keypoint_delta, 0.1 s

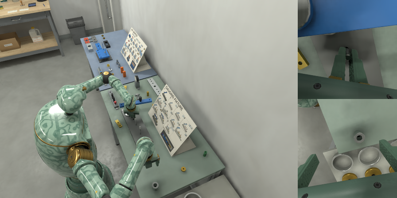R -29 1041 504, 0 100 -1, 94 0 34, 110. L -138 1188 985, 2 98 19, 99 0 -11, 8. Base. Camera 1252, -1 71 70, 100 2 0

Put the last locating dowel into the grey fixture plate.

R500500500 L499505500493500502510500500
